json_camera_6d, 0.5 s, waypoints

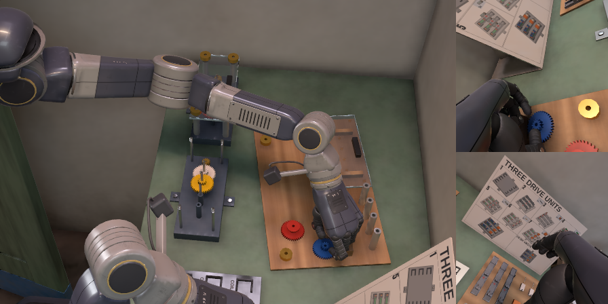R -7 246 915, -1 64 77, 100 8 -5, 96, tips 15 -12 123, 21 106 124, 4 106 125, -13 107 122, -28 104 102. L 193 182 1339, 0 65 76, -44 -68 58, 13, tips 17 -27 107, 17 -67 108, 6 -44 74, -10 -40 66, -21 -39 59. Base. Camera 1166, 1 -64 -77
{"right": {"position": [-0.007, 0.246, 0.915], "rotation": [0.089, -0.767, 0.635, 0.996, 0.077, -0.047], "gripper": 0.096, "thumb": [0.015, -0.012, 0.123], "index": [0.021, 0.106, 0.124], "middle": [0.004, 0.106, 0.125], "ring": [-0.013, 0.107, 0.122], "little": [-0.028, 0.104, 0.102]}, "left": {"position": [0.193, 0.182, 1.339], "rotation": [-0.897, 0.333, -0.290, -0.441, -0.681, 0.584], "gripper": 0.013, "thumb": [0.017, -0.027, 0.107], "index": [0.017, -0.067, 0.108], "middle": [0.006, -0.044, 0.074], "ring": [-0.010, -0.040, 0.066], "little": [-0.021, -0.039, 0.059]}, "base": [0.000, 0.000, 0.000]}

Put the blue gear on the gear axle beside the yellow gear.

{"right": {"position": [-0.007, 0.246, 0.915], "rotation": [0.090, -0.767, 0.636, 0.996, 0.077, -0.048], "gripper": 0.096, "thumb": [0.015, -0.012, 0.123], "index": [0.021, 0.106, 0.124], "middle": [0.004, 0.106, 0.125], "ring": [-0.013, 0.107, 0.122], "little": [-0.028, 0.104, 0.102]}, "left": {"position": [0.193, 0.190, 1.349], "rotation": [-0.898, 0.334, -0.287, -0.441, -0.683, 0.583], "gripper": 0.012, "thumb": [0.017, -0.029, 0.107], "index": [0.017, -0.065, 0.108], "middle": [0.006, -0.044, 0.074], "ring": [-0.010, -0.040, 0.066], "little": [-0.021, -0.039, 0.059]}, "base": [0.000, 0.000, 0.000]}
